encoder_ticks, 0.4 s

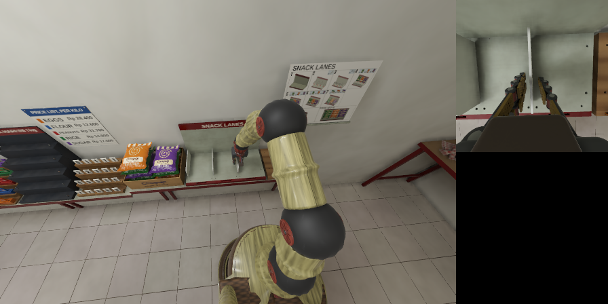R joints -7 17 37 96 -6 15 13, 614 64 937, 25 0 -97, 0 -100 0, 29. Torso joints 306. Base. Head -6 53. Camera 52 185 1790, 60 -6 -80, -10 -100 0
1969,2243,2474,3137,1976,2218,2193,29,306,0,0,2048,1983,2648

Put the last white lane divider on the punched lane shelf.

1970,2175,2460,3186,1988,2252,2181,29,306,0,0,2048,1983,2648
